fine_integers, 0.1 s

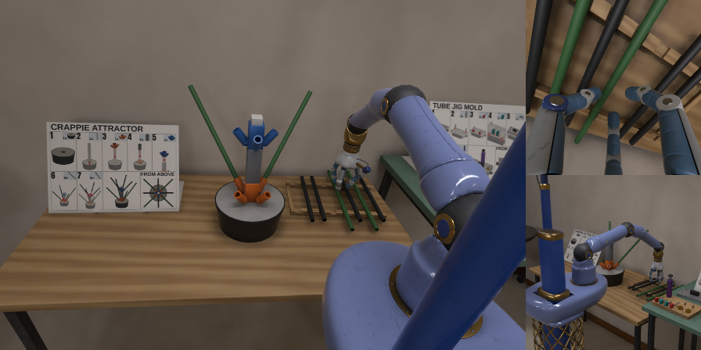R 657 -111 80, -1 1 -100, 18 98 1, 38, tips 0 -27 147, 23 14 147, -23 14 147. Base. Camera -218 419 704, 82 -20 -53, -19 -98 8
65689,-11103,7974,-2828,-31179,-195,3813,0,-2714,14673,2332,1370,14665,-2322,1382,14681,0,0,0

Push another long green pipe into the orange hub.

65776,-11190,7243,-2775,-31254,-34,3855,0,-2775,14640,2395,1337,14669,-2317,1374,14686,5,3,2
